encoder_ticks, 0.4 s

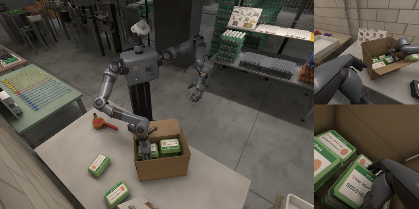R joints 46 46 -61 90 43 -72 70, 622 -174 124, -26 7 -96, 93 -25 -26, 96, tips 17 -17 120, 29 110 121, 6 111 122, -18 110 119. L joints 38 107 -29 125 129 -50 23, 478 228 410, -28 -47 -84, -94 32 13, 96, tips 17 13 122, 29 -105 124, 6 -107 125, -18 -107 121. Torso joints 747. Base. Camera 1227 -320 1154, -68 26 -68, 39 92 -4
2577,2567,1358,3075,2538,1224,2839,96,17,-17,120,29,110,121,6,111,122,-18,110,119,2486,3269,1713,3473,3516,1482,2307,96,17,13,122,29,-105,124,6,-107,125,-18,-107,121,747,0,0,2048

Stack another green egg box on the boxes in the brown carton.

2644,2546,1404,2985,2712,1135,2727,96,17,-16,120,30,110,121,6,111,122,-18,110,119,2486,3270,1713,3474,3517,1483,2307,96,17,13,123,30,-107,124,6,-107,125,-18,-107,121,747,0,0,2048
